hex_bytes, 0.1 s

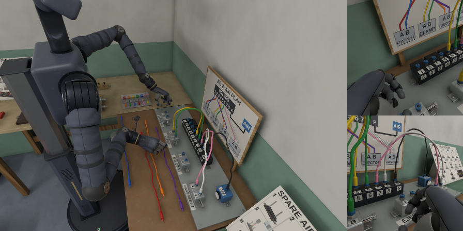R -27 767 675, 62 73 30, 72 -38 -58, 11, tips 18 29 106, 18 65 108, 7 44 74, -10 40 66, -21 39 60. L -32 715 970, 12 91 -40, -99 7 -15, 10, tips 17 -29 106, 17 -65 108, 6 -43 74, -10 -41 66, -21 -39 60. Base. Camera 843, 3 63 78, 100 -4 0

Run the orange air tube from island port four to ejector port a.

77B8467E6867790761E218008008008008008008008008008008008008008008007F285B82080176F7EAE4B800800800800800800800800800800800800800800800800800800
